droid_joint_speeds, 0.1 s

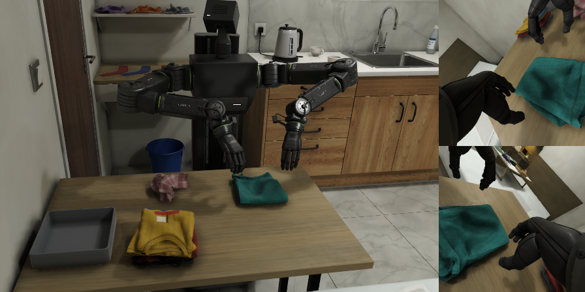R joints 92 37 -99 119 51 -62 67, 496 -31 864, 5 2 -100, 90 44 5, 42, tips 12 12 105, 18 67 105, 3 67 105, -11 67 102, -23 69 92. L joints 111 55 -122 123 57 -44 58, 495 151 864, 5 -3 -100, -90 44 -5, 42, tips 12 -12 105, 18 -67 106, 3 -67 105, -11 -67 102, -23 -68 92. Torso joints 610. Base. Camera 1646 -306 1489, -89 17 -42, 17 98 2

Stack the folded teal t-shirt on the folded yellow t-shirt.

[-0.05, -0.18, 0.01, -0.58, 0.19, 0.14, -0.24, 0.48, 0.000, 0.000, 0.000, 0.000, 0.000, 0.000, 0.000, 0.000, 0.000, 0.000, 0.000, 0.000, 0.000, 0.000, 0.000, -0.06, -0.31, -0.07, -0.54, 0.19, 0.17, -0.13, 0.47, 0.000, 0.000, 0.000, 0.000, 0.000, 0.000, 0.000, 0.000, 0.000, 0.000, 0.000, 0.000, 0.000, 0.000, 0.000, 0.001, 0.000, 0.000, 0.00]
